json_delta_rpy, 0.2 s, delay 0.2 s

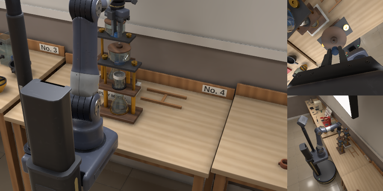R 461 39 1188, 0 0 -100, -36 -93 0, 23. Base. Camera -970 -592 1878, 79 27 -55, 35 -94 4

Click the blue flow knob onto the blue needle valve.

{"arm": {"position": {"x": -0.2, "y": -0.4, "z": -0.3}, "grip": 0.00}}
